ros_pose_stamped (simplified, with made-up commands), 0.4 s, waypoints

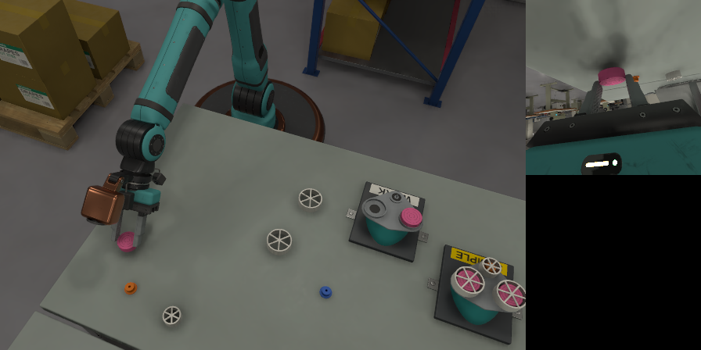R 830 -188 35, 71 -11 -70, 16 99 0, 42. Camera 1244 164 884, -59 -6 -80, -11 99 0
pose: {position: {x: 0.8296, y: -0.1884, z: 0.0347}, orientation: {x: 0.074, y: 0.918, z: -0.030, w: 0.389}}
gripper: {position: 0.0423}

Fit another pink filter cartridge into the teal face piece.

pose: {position: {x: 0.7983, y: -0.0448, z: 0.0694}, orientation: {x: 0.003, y: 0.920, z: -0.002, w: 0.392}}
gripper: {position: 0.0327}
